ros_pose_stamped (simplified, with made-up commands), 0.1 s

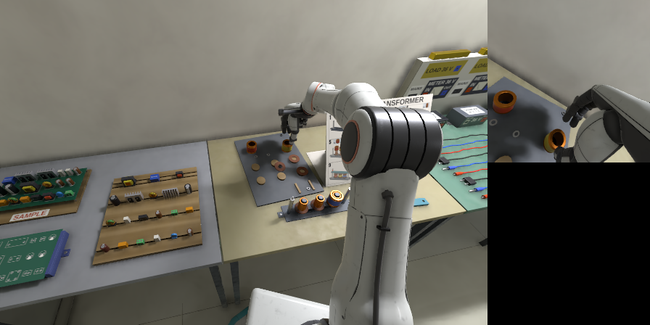R 789 143 93, 0 0 -100, 94 33 0, 53, tips 21 29 177, 33 103 178, 9 103 178, -14 57 94, -30 56 84. Base. Camera 20 174 711, 67 15 -73, 22 -98 0
pose: {position: {x: 0.7894, y: 0.1431, z: 0.0925}, orientation: {x: -0.578, y: -0.816, z: 0.000, w: 0.001}}
gripper: {position: 0.0526}
thumb: {thumb_x: 0.0212, thumb_y: 0.0294, thumb_z: 0.1767}
index: {index_x: 0.0332, index_y: 0.1034, index_z: 0.1781}
middle: {middle_x: 0.0094, middle_y: 0.1031, middle_z: 0.1781}
ring: {ring_x: -0.0140, ring_y: 0.0574, ring_z: 0.0936}
little: {little_x: -0.0299, little_y: 0.0558, little_z: 0.0845}
base: {forward: 0.0000, left: 0.0000, turn_left: 0.000}

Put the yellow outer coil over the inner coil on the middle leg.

pose: {position: {x: 0.7884, y: 0.1433, z: 0.0764}, orientation: {x: -0.578, y: -0.816, z: 0.000, w: 0.001}}
thumb: {thumb_x: 0.0215, thumb_y: 0.0298, thumb_z: 0.1768}
middle: {middle_x: 0.0093, middle_y: 0.1033, middle_z: 0.1781}
ring: {ring_x: -0.0141, ring_y: 0.0574, ring_z: 0.0933}
little: {little_x: -0.0299, little_y: 0.0557, little_z: 0.0840}
base: {forward: -0.0001, left: 0.0000, turn_left: 0.000}
